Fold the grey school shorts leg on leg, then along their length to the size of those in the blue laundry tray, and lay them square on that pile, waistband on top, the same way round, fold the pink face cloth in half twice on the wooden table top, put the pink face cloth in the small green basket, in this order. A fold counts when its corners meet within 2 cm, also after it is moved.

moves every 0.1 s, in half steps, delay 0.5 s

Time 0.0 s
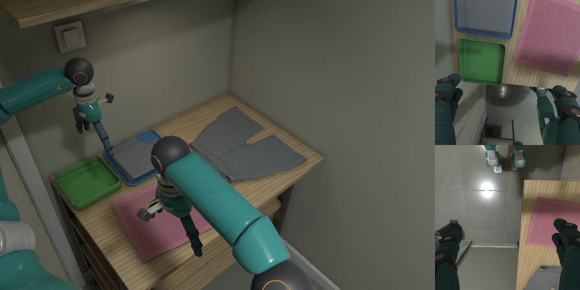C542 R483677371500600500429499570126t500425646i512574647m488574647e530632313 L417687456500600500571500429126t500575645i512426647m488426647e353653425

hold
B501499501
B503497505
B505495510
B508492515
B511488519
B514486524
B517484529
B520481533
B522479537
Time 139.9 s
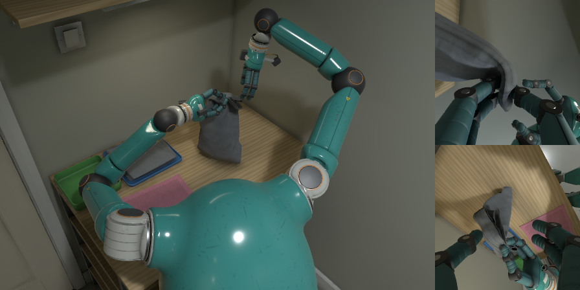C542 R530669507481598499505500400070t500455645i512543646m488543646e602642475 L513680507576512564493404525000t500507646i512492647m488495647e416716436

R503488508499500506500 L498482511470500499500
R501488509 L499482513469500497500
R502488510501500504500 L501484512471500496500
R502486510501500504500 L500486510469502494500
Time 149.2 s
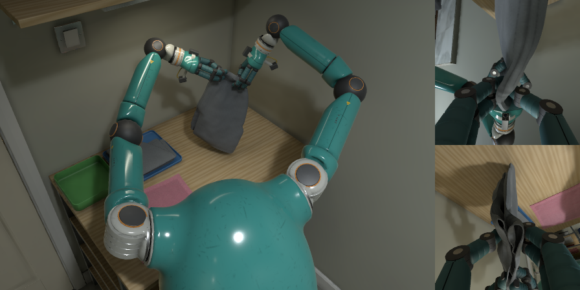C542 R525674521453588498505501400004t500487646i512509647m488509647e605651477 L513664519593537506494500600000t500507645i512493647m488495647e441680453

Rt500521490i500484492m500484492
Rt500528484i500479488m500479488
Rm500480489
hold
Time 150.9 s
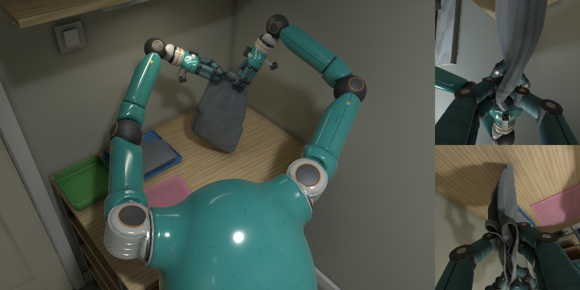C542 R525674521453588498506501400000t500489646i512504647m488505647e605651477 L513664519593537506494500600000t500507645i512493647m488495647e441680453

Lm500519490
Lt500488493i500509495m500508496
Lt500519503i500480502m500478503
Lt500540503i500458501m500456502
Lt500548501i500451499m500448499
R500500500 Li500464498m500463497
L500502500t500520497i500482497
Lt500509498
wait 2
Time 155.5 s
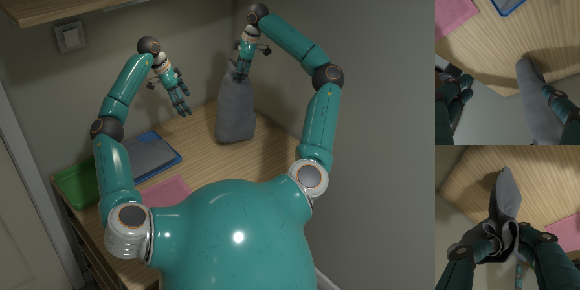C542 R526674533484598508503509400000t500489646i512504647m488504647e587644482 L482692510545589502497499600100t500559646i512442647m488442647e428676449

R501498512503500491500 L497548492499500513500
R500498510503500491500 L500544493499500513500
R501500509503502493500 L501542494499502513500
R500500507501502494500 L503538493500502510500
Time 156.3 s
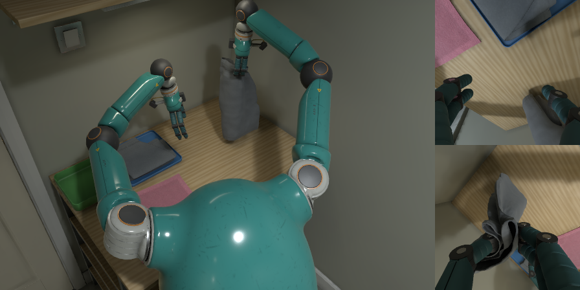C542 R526673539497599513503513401000t500489646i512504647m488504647e579642483 L479714507525597501498500600100t500559646i512442647m488442647e425683448

hold
hold
hold
hold
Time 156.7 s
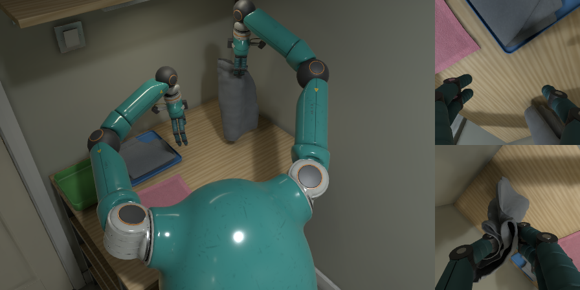C542 R526673540500599513503513401000t500489646i512504647m488504647e577642483 L479719506521598500499500600100t500559646i512442647m488442647e425685448

hold
hold
hold
hold
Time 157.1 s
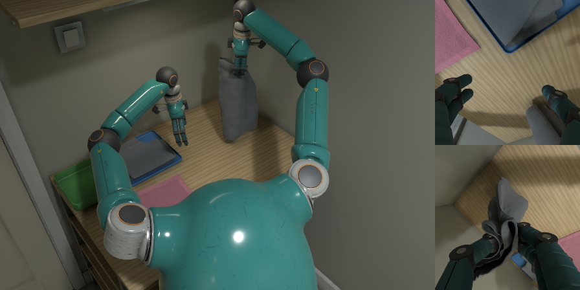C542 R526673540500599513503513401000t500489646i512504647m488504647e577642483 L479719506521598500499500600100t500559646i512442647m488442647e425685448

hold
hold
hold
hold
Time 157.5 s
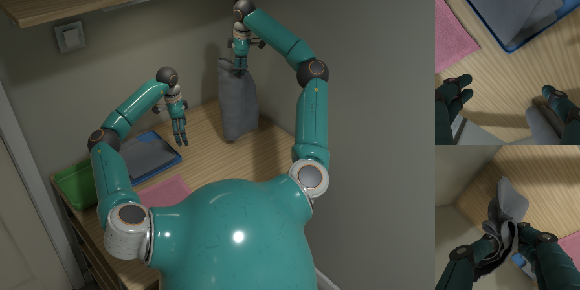C542 R526673540500599513503513401000t500489646i512504647m488504647e577642483 L479719506521598500499500600100t500559646i512442647m488442647e425685448

hold
hold
hold
hold
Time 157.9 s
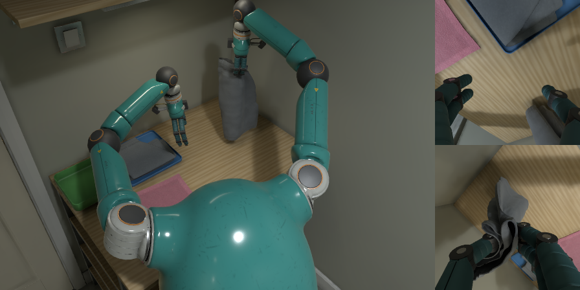C542 R526673540500599513503513401000t500489646i512504647m488504647e577642483 L479719506521598500499500600100t500559646i512442647m488442647e425685448

hold
hold
hold
hold
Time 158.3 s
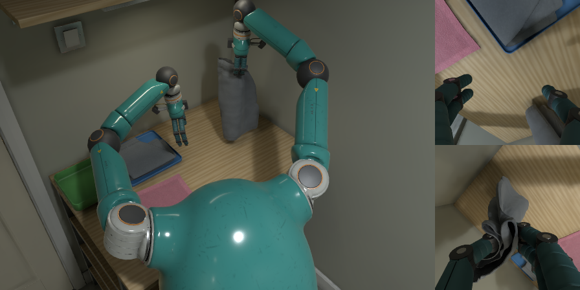C542 R526673540500599513503513401000t500489646i512504647m488504647e577642483 L479719506521598500499500600100t500559646i512442647m488442647e425685448

hold
hold
R501502497
R500506493
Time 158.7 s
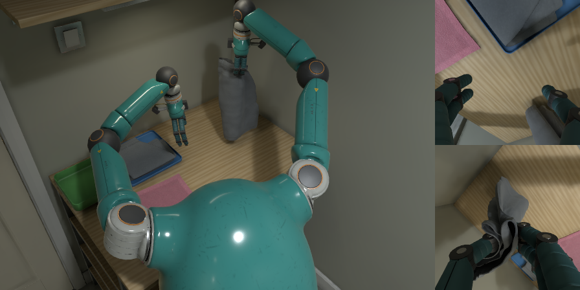C542 R526673540500599513503513401000t500489646i512504647m488504647e577642483 L479719506521598500499500600100t500559646i512442647m488442647e425685448

R500510490
R501510487498500501500
R500512486
R500514486
R500514483497500499500
R501514480
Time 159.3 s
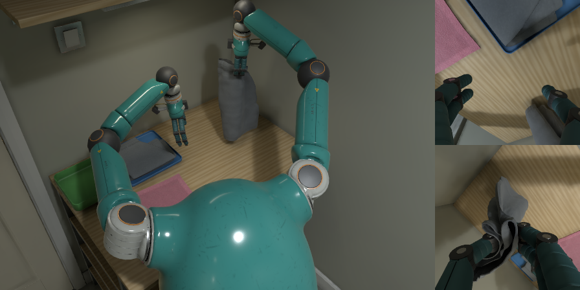C542 R526674539500599513503513401000t500489646i512504647m488504647e578642483 L479719506521598500499500600100t500559646i512442647m488442647e425685448

R500518478
R500520476497500499500
R501522473
R501524473
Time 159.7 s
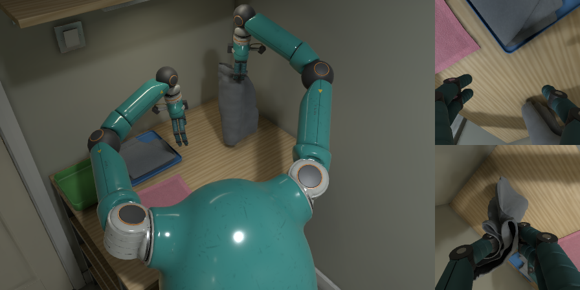C542 R526677536499599513503513401000t500489646i512504647m488504647e581643483 L479719506521598500499500600100t500559646i512442647m488442647e425685448

R501524470498500501500e523502494
R502524467497500499500e520500494
R500526466497500499500e521506495
R499530464496500501500e519506496
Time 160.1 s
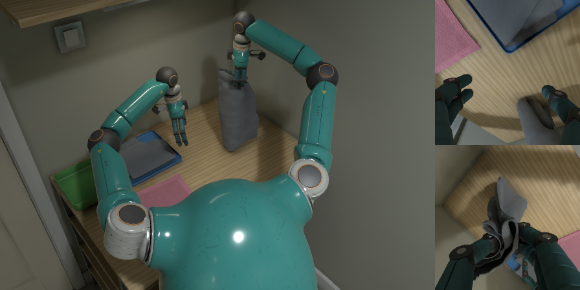C542 R527682530500599510503510401000t500490646i512504647m488504647e586645483 L479719506521598500499500600100t500559646i512442647m488442647e425685448

R501530463
R500528461
R500532458497500499500
R499532457
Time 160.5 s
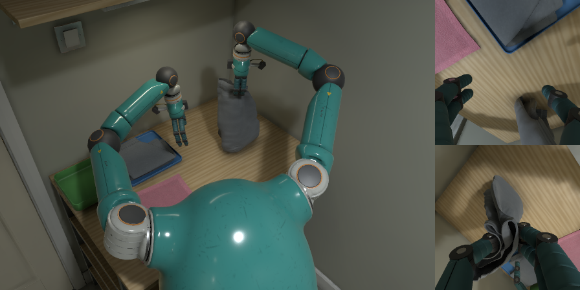C542 R527687524500600509503509400000t500490646i512504647m488504647e591646482 L479719506521598500499500600100t500559646i512442647m488442647e425685448

R499532457496500501500
R501530456
R501532456
R501532456497500499500
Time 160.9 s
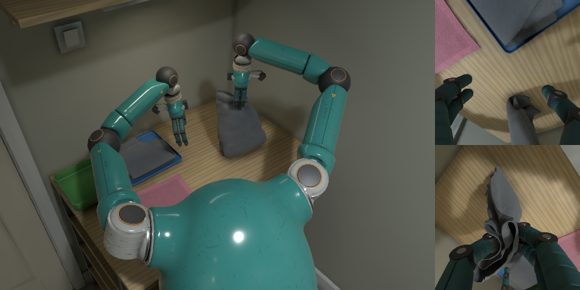C542 R527694515500600508503508400000t500490646i512504647m488504647e595647481 L479719506521598500499500600100t500559646i512442647m488442647e425685448

R501532456e511500495
R500530454498500501500
R500528454497500502500
R501530456496500501500
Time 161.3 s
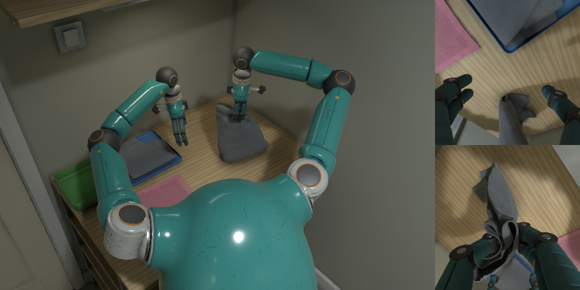C542 R527701505500600506503506400000t500490646i512504647m488504647e599649480 L479719506521598500499500600100t500559646i512442647m488442647e425685448

R500528458
R500526458497500499500
R500526458
R500524461497500499500
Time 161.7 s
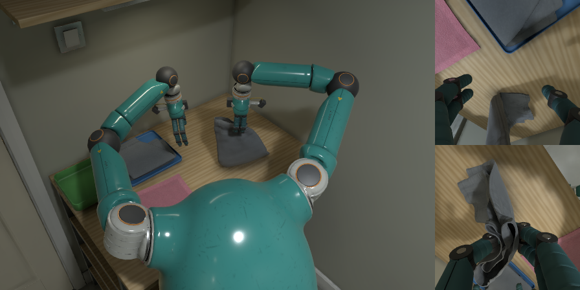C542 R527708495500600504503504400000t500490646i512504647m488504647e601650479 L479719506521598500499500600100t500559646i512442647m488442647e425685448

R501522463
R499522464e496498501
R500520466498500501500e497498499
R499516467e498500501
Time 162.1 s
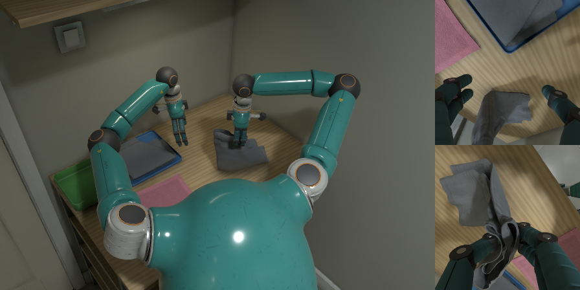C542 R527715486500600502503502400000t500490646i512504647m488504647e602651480 L479719506521598500499500600100t500559646i512442647m488442647e425685448

R501514470497500499500e497500502
R501514473497500499500
R500514476
R500512478
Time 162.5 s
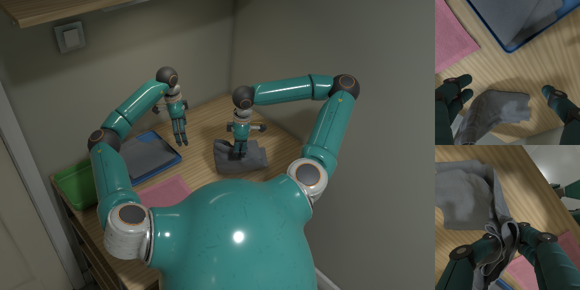C542 R527719478500600501503501400000t500490646i512504647m488504647e601651480 L479719506521598500499500600100t500559646i512442647m488442647e425685448

R501506487
hold
hold
hold
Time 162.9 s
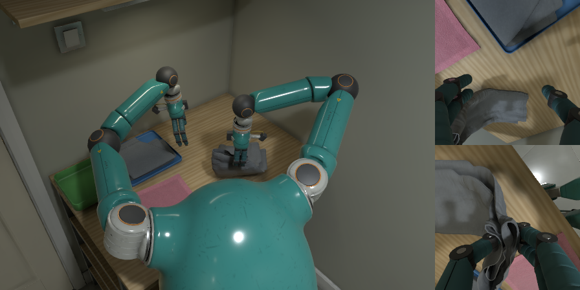C542 R527723471500600500503500400000t500490646i512504647m488504647e600652481 L479719506521598500499500600100t500559646i512442647m488442647e425685448

hold
hold
hold
hold
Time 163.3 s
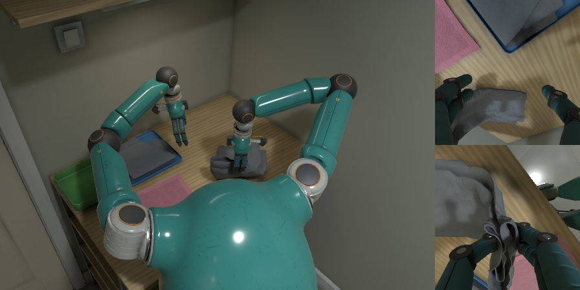C542 R528724469500600500503500400000t500490646i512504647m488504647e600652481 L479719506521598500499500600100t500559646i512442647m488442647e425685448

hold
hold
hold
hold
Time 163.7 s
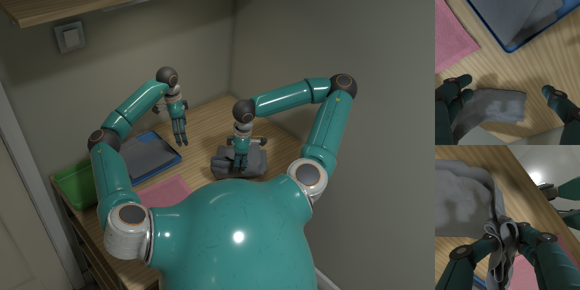C542 R528724469500600500503500400000t500490646i512504647m488504647e600652481 L479719506521598500499500600100t500559646i512442647m488442647e425685448

hold
R499504496497500499500
R499510491494500499500
R498514487494500499500
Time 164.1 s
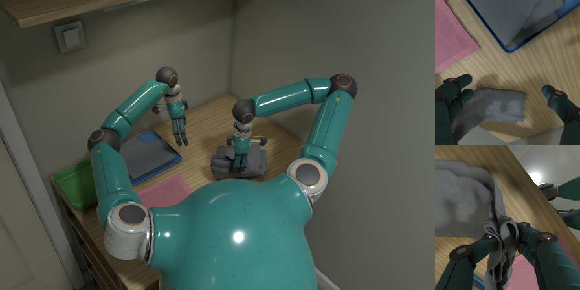C542 R528724469500600500503500400000t500490646i512504647m488504647e600652481 L479719506521598500499500600100t500559646i512442647m488442647e425685448

R498514487494500499500
R500516486494500499500
R499518484492500498500
R497518482492500498500
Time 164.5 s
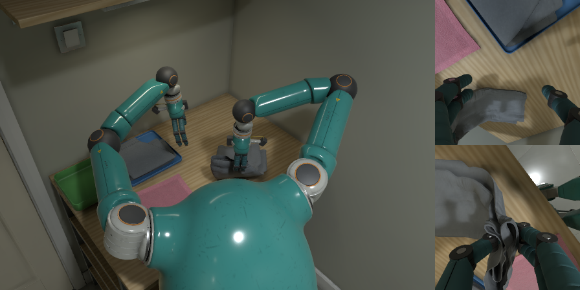C542 R527725468500600498503498400000t500490646i512504647m488504647e600652481 L479719506521598500499500600100t500559646i512442647m488442647e425685448

R497518482492500498500
R499520481492500498500
R499520481492500498500
R499520481492500498500
